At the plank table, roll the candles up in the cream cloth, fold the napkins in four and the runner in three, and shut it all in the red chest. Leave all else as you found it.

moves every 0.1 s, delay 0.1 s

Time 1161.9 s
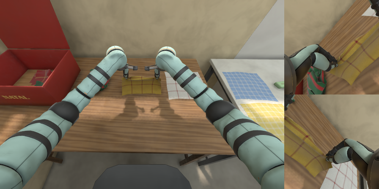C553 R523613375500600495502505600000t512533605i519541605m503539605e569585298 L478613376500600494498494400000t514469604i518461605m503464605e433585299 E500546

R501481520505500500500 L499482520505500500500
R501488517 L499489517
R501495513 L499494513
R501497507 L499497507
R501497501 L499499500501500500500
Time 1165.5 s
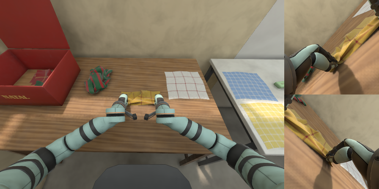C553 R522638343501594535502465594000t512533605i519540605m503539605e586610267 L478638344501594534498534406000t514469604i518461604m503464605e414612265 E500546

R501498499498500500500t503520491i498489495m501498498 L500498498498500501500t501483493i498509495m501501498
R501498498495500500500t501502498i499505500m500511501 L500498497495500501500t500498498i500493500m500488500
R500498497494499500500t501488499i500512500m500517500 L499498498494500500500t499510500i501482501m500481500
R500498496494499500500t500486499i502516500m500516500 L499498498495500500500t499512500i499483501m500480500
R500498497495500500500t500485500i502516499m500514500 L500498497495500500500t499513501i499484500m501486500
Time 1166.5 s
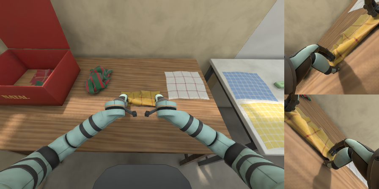C553 R522637340500599516501484599027t513519604i517559605m503559605e584611268 L477637340500599516498516401027t513481605i518441605m504441606e418612267 E500546

R499498496494500500500 L500498495495500500500
R500498495494500500500 L500498495495500500500
R500498495495500500500 L500498496495500500500
R500497496495500500500e498498504 L500497496494500500500
R500490497495500500500e497497506 L500490497495500500500
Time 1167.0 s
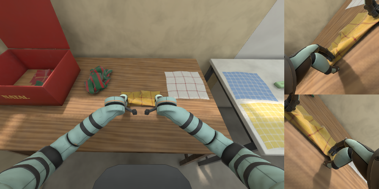C553 R522637337500600506501494600027t513519604i518559605m503559605e582611269 L477637338500600506498506400027t513480604i518441605m504441606e420612267 E500546

R501481499496500500500e494497507 L500482499496500500500e504496509
R501477506496500500500e491495512 L500477506496500500500
R501476514495500500500e489491518 L500476514495500500500
R501480522495500500500e489488522 L499479522495500500500
R502484527496500500500e490485524 L498484527496500501500
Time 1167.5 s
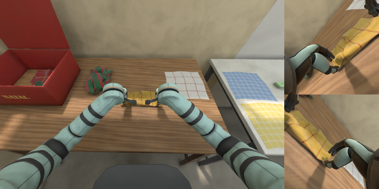C552 R523627343499600497501503600027t513519604i518559605m503559605e577607277 L477627344500600497498497400027t513480604i518441605m504441606e424608276 E500546

R503485528496500500500e492483523 L499486529496500500500
R502486526496501500500e492482522 L499485527496500500500
R501488520e493485517 L499487520498500500500
R501491514499500500500 L499491513499500500500
R501494506 L499495506
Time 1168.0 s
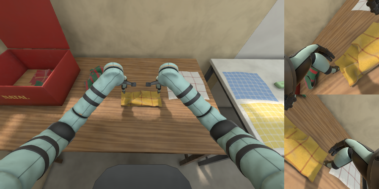C553 R524621356500599490502510599027t513519604i518559605m503559605e574599286 L477621356499600490498490401027t513480604i518441605m504441606e428600286 E500546

hold
R500498499 L500498499
hold
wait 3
L499498500
hold
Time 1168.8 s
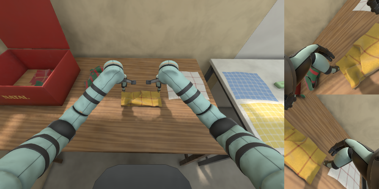C553 R524620356500600490502510600027t513519604i518559605m503559605e574599287 L476621357499600490498490400027t513480604i518441605m504441606e428600287 E500546

hold
hold
R499502498501500500500t500494500i500507500m500506500 L501502499t500495500i500505500m500506500
R497506497502500500500t500488500i500512500m500512500 L501505500
R496509497502500500500t500483500i500517500m500517500 L501508501i500505500m500506499
R496510497503500500500t500483500i500516500m500517500 L502509502t500496500i500505500m500506499
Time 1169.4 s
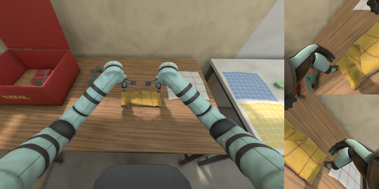C553 R523623356500600492502508600042t513512604i518567605m503567605e574600286 L477623358499600491498490400018t513476604i518445605m504446606e428600286 E500546

R495511496503500500500i500511500 L502510502t500496500i500505500m500506500
R495511496503500500500 L501510502t500496500i500505500
R496511496503500500500 L501510501t500496500i500505500
R496511496503500500500 L502509501t500498499i500502499m500501499
R496511497503500500500 L502510501t501491497i500506498m500503498
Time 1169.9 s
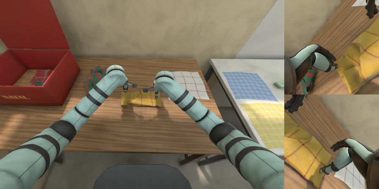C553 R520630354500600497502503600070t513498604i518580605m503581605e574603282 L477629359499600490498490400007t513471604i518451605m504452606e429601286 E500546

R497512498 L501510501t500499500i500501500m500501500
R498512498501500500500 L501510501t500494498i500504499m500502499
R499511498 L501510500t501489496i499507497m500504498
R500509499 L500507500t501486494i499510496m500505498
R500505499 L500504499t500505502i500497501m500498501
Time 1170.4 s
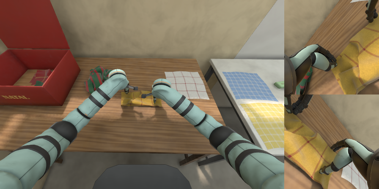C553 R519637354500600500502500600070t513498604i518581605m503581605e574605281 L478635360499600490498490400000t513464602i517456604m504456603e430602285 E500546

R500502499 Lt500504502i500499501m500497502
L500500499m500497501
L500499499t500503501i500498501m500498501
Lt500502501
hold
R500500499
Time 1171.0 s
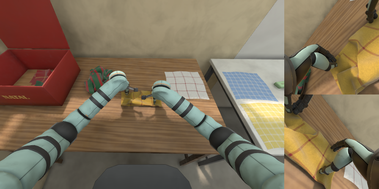C553 R519638354500600500502500600070t513498604i518581605m503581605e574605280 L478637360499600491498491400003t513468604i517453605m504453605e430602285 E500546

R500502499
R500503499
R500504499
R500505499
L500499500499500500500
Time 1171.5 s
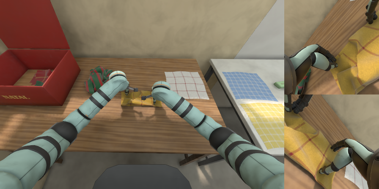C552 R519639355500600501502499600070t513498604i518580605m503581604e574605281 L478637361499600491498491400003t513469605i517453605m504453605e430602286 E500546

hold
Rm501500501
hold
Rt500501501m501500502
Ri500501500 L500499499
R501505499 L499501497
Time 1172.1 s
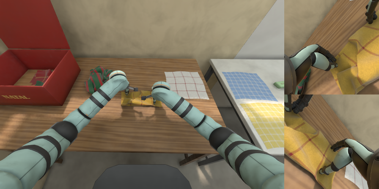C552 R519639355500600501502499600070t513498605i518581605m503581605e573605281 L478637361499599490498490401003t513469605i517453605m504453605e430602286 E500546

L499503496501500499500
R500505498 L500504498
R500504498 L500503500500500500500
Ri500499500
Rt500504500i500496500m500498500
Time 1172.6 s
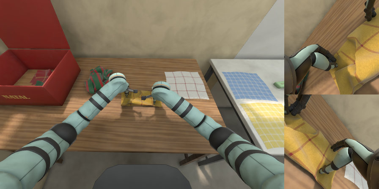C552 R519639355500600501502499600070t513498605i518581605m503581605e574605281 L478639360500600490498490400003t513469605i517453605m504453605e429603285 E500546

Rt500508501i500494501m500496500
Rt500509501i500494501
Rt500507500i500497500
R501504499t500503500i500499500m500498500
Rt501500500 L500500499
Rm500497500
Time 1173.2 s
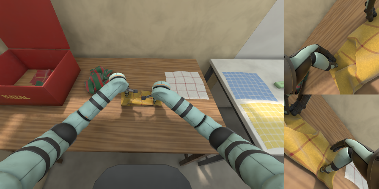C552 R519639355500600501502499600063t512501605i518577606m503579605e574605281 L478639360500600490498490400003t513469605i517453605m504453605e429603284 E500546

L500500499
Rm500498501 L500501499
Rt500499500i500501500
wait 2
Rm500499500 L500501500i501499500
L498501501
L496500502
L495500503m500499500
L496500503i500498501
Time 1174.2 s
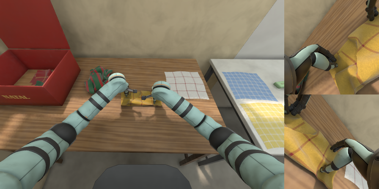C552 R519639355500600501502499600064t512501605i518577606m503578605e574605281 L477639360500600490498490400003t513469605i518454605m504454605e428602285 E500546

L496500503i500497501
L495501503m499498501
L495501503i500496501
L495500504
L495501504i500495502m500498501
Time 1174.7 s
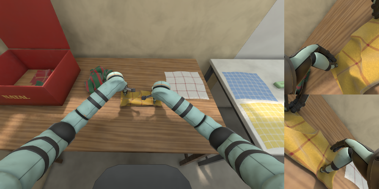C552 R519639355500600501502499600064t512501605i518577606m503579605e574605281 L475639362500600490498490400003t513469605i518454605m503453605e428602286 E500546

L495501503
L495501503
L496502502i500495501m500498501
L497502501
R501505499
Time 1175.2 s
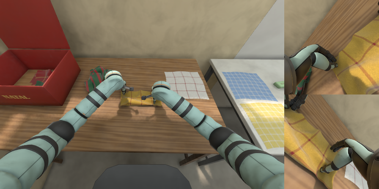C552 R519639355500600501502499600064t512501605i518577606m503579605e574605281 L473639364500600491498491400003t513469605i518454605m503453605e427601286 E500546

Li500495502
Li500495502
hold
Lm500498501
R501501499 L499496500i500494501
R501493499 L499485500
R500489499 L500480500i500498500m500501500
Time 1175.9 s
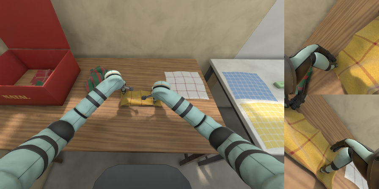C552 R519639354500600500502500600064t512501605i518578606m503578605e574605281 L472638364500600490498490400006t513469605i518449606m503451606e427600286 E500546

R500491498t500497499i500503499m500503500 L500487498i500503499
Li500504499
Ri500503500 Li500504499
Ri500501500
R500499500
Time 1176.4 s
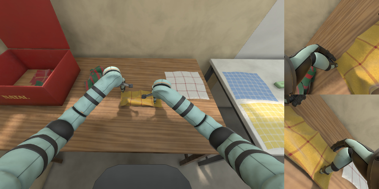C553 R519636354500600500502500600070t512498604i518581605m503581605e573605281 L472633364500600490498490400004t513469605i518452605m503452606e427600286 E500546

R500497499t500505500i500496500m500496500 L501497499t500503500i500497500m500497499
R500490499t500510500i500491500m500490500 L502490498500503500500t500509500i500491500m500491499
R501483498t500514500i500487500m500488500 L504484497501507499500t500514500i500486500m500486500
R503478495501498500500t500508500i500492500 L507489497501511499500t500517500i500483500m500484500
R506477492501496500500t501509500i500495500m500498500 L509496496501515499500t500515500i500485500m500485500
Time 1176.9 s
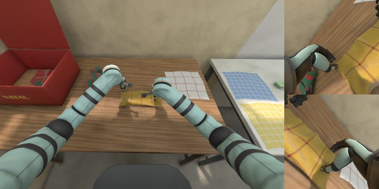C553 R520632353500600500501500600050t512508604i518571605m503571605e574604281 L474629363500600491491491401023t513478605i518443605m503442605e426599287 E500546

R511484486500495500500t500501500i500498500m500498500 L510498495501517499500
R515491481499494500500t500503500i500497500 L511499495501518499500m500495500
R518494479499493500500t501512498i500491499m500494499 L511499495501517499500
R518495479500493500500t500501500i500498500m500498500 L510498496500517499500
R518495479500493500500t500505500i500496500m500498500 L509498496500517499500
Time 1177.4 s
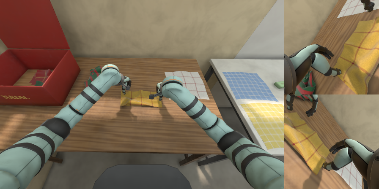C553 R527625345500600501490499599035t513517604i518563605m503566605e584606274 L480629361499600493459493409047t513491605i518430605m503430605e424597288 E500546

R518495478499492500500t499495501i500503501m500500501e526497487 L509499495501517499500
R517494478499492500500i500502500 L510499495501518499500
R517494479499493500500 L510498496501518499500
R518495479499493500500t500498500 L510498496501517499500
R518495479500493500500 L510499495500516499500
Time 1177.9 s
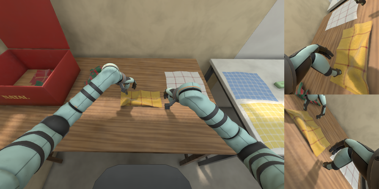C553 R536622333499600501476499597039t512514604i518565605m503565605e598604266 L485629359498600495431495428048t513491605i518430605m503430605e424596289 E500546

R517495479500493500500 L510499495500517499500
R517494479499492499500 L510498495501517499500
R517494479499492499500 L509498495501517499500
R516495480499493500500 L509499496501517499500
R512496484499495500500 L509499496501517499500
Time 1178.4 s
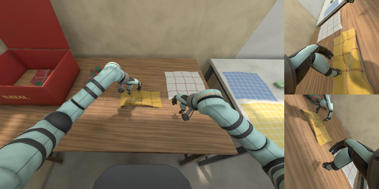C553 R546620322500600500462500592039t512513604i518565605m503565605e611600255 L490629357498600497411497455048t513491605i518430605m503430605e427593292 E500546

R508497489500497500500 L509498495501517499500
R504498495 L509498495500517499500
R501498498 L509498496500517499500
L509499496501517499500
L509498496501516499500
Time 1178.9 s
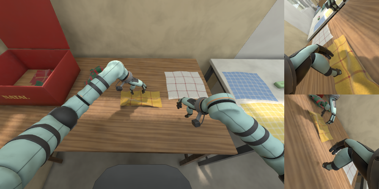C553 R549619318500600500458500591039t512513604i518565605m503565605e613598252 L496629355499600499401499486048t513491605i518430605m503430605e433590296 E500546

L507498496501513499500
L504498497501508500500
L501499497500504500500
L500499498
hold
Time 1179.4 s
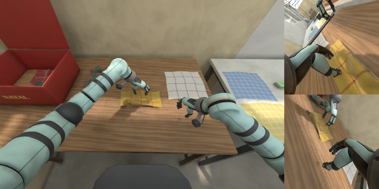C553 R549619318500600500458500591039t512513604i518565605m503565605e613598252 L499629354500600500400500504048t513491605i518430605m503430605e436589297 E500546

hold
L499498499
hold
R499499499 L498498499
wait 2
L500500499
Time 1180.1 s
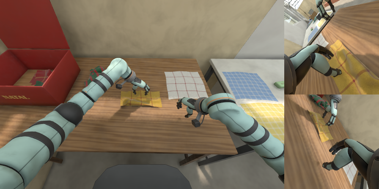C553 R549619318500600500458500591039t512513604i518565605m503565605e613598252 L499629354500600500400500504048t513491605i518430605m503430605e436589297 E500546

L502508497
L504516496
L502517497
L500513498
L500508498
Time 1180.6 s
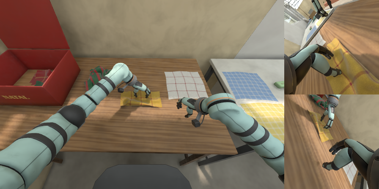C553 R549619318500600500458500591039t512513604i518565605m503565605e613598252 L500637353500600500400500504048t513491605i518430605m503430605e438591295 E500546

L499504499
L499501499
hold
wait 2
L499500499
L499501499
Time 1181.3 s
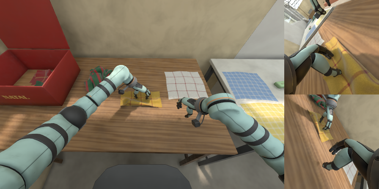C553 R549619318500600500458500591039t512513604i518565605m503565605e613598252 L500638353500600500400500504048t513491605i518430605m503430605e439592295 E500546

L499501499
L499501499
hold
R499499500 L499502499500499500500
Lt500501500
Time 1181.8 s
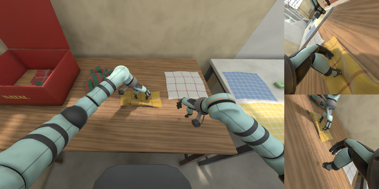C552 R549619318500600500458500591039t512513604i518565605m503565605e613598252 L500639354500600500400500504048t513491605i518430605m503430605e439592295 E500546

hold
Lm500499501
hold
Lt501497500i500503501m500502501
L499502499t500495500i500505500m500505500
L500502499
Lt500495500i500505500m500505500
L500502499i500505500m500505500
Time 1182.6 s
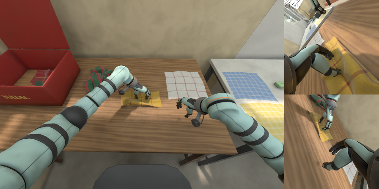C552 R549619319500600500458500591039t512513604i518565605m503565605e613598252 L501639354500600500400500503042t512489605i518434605m503435605e439592295 E500546

Li500505500m500505500
L500502499t500495500i500505500m500505500
Li500505500m500505500
L500502498t500495500i500505500m500505500
L500502498t500495500i500505500m500505500
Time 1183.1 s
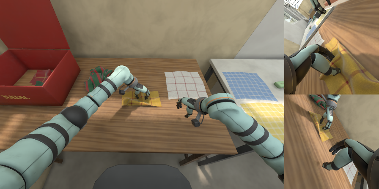C552 R549619319500600500458500591039t512513604i518565605m503565605e613598252 L501639354500600500400500503032t512486605i518440605m503442605e440592296 E500546

L500502499t501495500i500505500m500505500
L501502499t501494500i500505500m500505500
Lt500494500i500506500m500505500
L500503499t500494500i500506500m500505500
L500503499t500493500i500506500m500505500
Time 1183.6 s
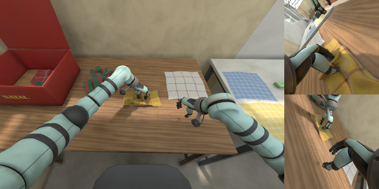C552 R549619319500600500458500591039t512513604i518565605m503565605e613598253 L502639354500600500400500503021t512481605i518447606m504449605e441591296 E500546

Lt500493500i500506500m500505500
Lt501493500i500506500m500505500
Lt501492499i500507499m500505500
L499502499t501491499i500507499m500505500
Lt500496499i500507499m500506500
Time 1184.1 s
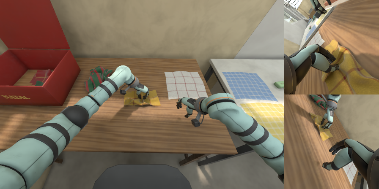C552 R549619319500600500458500591039t512513604i518565605m503565605e613598253 L502639354500600500400500503008t512475605i518454606m503455606e441591296 E500546

Li500506499m500506499
R499498499 L498503498i500506498m500506499
Lt501492498m500502498
Lt502481494i499509496m501504497
Lt503472489i498515493m501507496
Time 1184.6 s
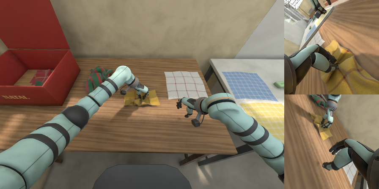C552 R549619319500600500458500591039t512513604i518565605m503565605e613598252 L502639353500600500400500503001t513473604i519458605m503459605e441591296 E500546

L498502499t503472487i497517491m501508495
L498500499t503473488
L497497499m499509495
L498492499
L499487499m497509495
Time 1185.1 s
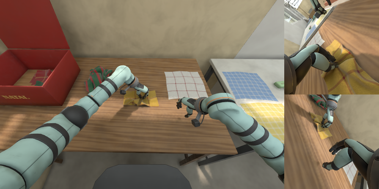C553 R549619318500600500458500591039t512513604i518565605m503565605e613598252 L502638353500600500400500503000t513471604i518459605m507459605e440591295 E500546

L499485498
L499485498
L500488499
L499494499
hold
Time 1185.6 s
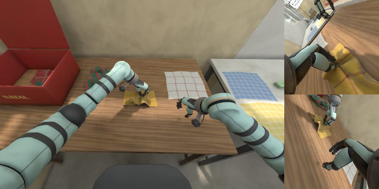C553 R549619318500600500458500591039t512513604i518565605m503565605e613598252 L502632353500600500400500503000t513471604i518459605m507459605e438590296 E500546

hold
hold
L499491499
L499483499
L499477499
L499473499
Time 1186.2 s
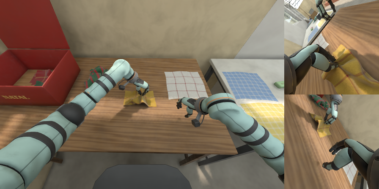C553 R549619318500600500458500591039t512513604i518565605m503565605e613598252 L502627353500600500400500503000t513471604i518459605m507459605e437588297 E500546

L498472499
L498473499
L498472499
L499472499
L499472499
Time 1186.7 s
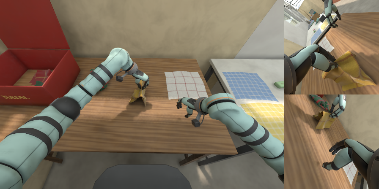C553 R549619318500600500458500591039t512513604i518565605m503565605e613598252 L502613353500600500400500503000t513471604i518459605m507459605e434582301 E500546

L498474499
L498479499
L499485499
L499491499
hold
